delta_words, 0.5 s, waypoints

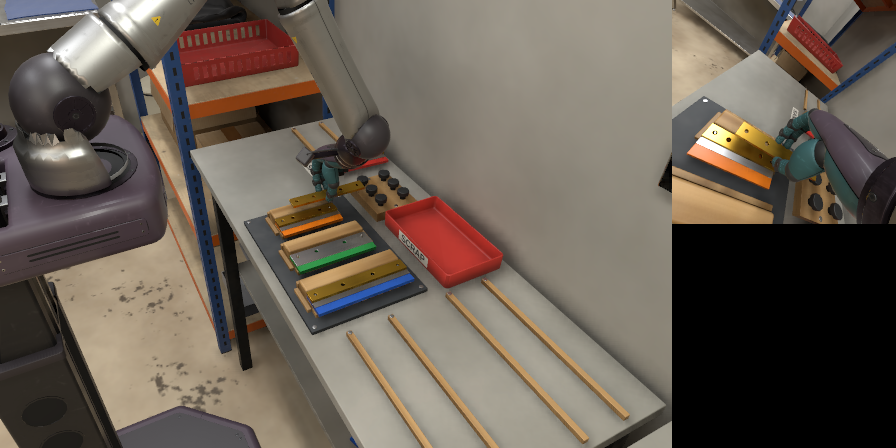R -20 633 934, -6 99 11, -41 -12 90, 19, tips 15 30 124, 24 64 126, 6 64 125, -10 43 55, -22 42 51. Base. Camera 1552, 0 61 79, 100 0 0

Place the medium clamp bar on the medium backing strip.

R right 7 down 7 near 118 tipaway 1 ccw 1 tipleft 1 close 15t502516495i499491497m500494497r500500500l500500500
